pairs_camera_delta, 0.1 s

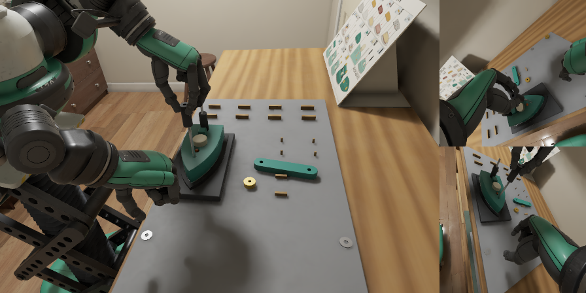R -104 95 472, 8 79 60, 79 -42 45, 25, tips 15 19 125, 15 75 126, 6 43 74, -10 40 66, -21 39 59. L -65 -76 535, 9 79 60, -98 -4 20, 10, tips 16 -33 124, 24 -57 126, 6 -60 125, -10 -43 56, -22 -42 51. Base. Camera 442, -9 -80 -60

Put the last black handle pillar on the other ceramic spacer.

R: position x=+0 y=+0 z=+0 thumb thumb_x=+0 thumb_y=+0 thumb_z=+0 index index_x=+0 index_y=+0 index_z=+0 middle middle_x=+0 middle_y=+0 middle_z=+0 ring ring_x=+0 ring_y=+1 ring_z=-1 little little_x=+0 little_y=+0 little_z=+0 | L: position x=+2 y=+6 z=+3 rotation rx=+1.0 ry=+0.1 rz=-0.2 grip=-10 thumb thumb_x=+2 thumb_y=-10 thumb_z=-3 index index_x=-1 index_y=+5 index_z=-1 middle middle_x=+0 middle_y=+4 middle_z=-2 ring ring_x=+0 ring_y=+1 ring_z=+0 little little_x=+0 little_y=+0 little_z=+0 | base forward=+0 left=+0 turn_left=+0.0
